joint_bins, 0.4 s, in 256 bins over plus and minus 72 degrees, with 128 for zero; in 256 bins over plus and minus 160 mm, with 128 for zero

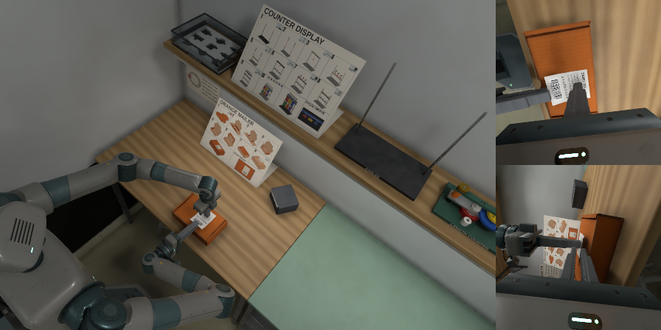R joints 50 27 -111 117 -38 -100 15, 567 -82 900, 98 1 -18, -18 0 -98, 12. L joints 70 1 -82 68 68 -90 -24, 644 -82 892, 0 0 -100, 100 1 0, 0. Torso joints 793. Base. Camera 143 -548 2308, 49 29 -82, 64 -76 11

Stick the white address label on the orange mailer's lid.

111 131 137 139 112 124 112 24 128 128 128 128 128 128 128 0 127 128 128 128
